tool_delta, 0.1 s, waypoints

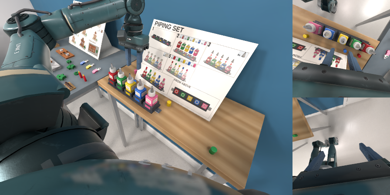R 415 189 -106, 0 100 0, 75 0 -67, 110. L -52 285 474, -5 100 -8, -83 0 55, 42. Base. Camera 431, 0 72 70, 100 0 0

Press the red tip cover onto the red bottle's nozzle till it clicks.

R500500500500499500500 L463586528503505470500 B500500500
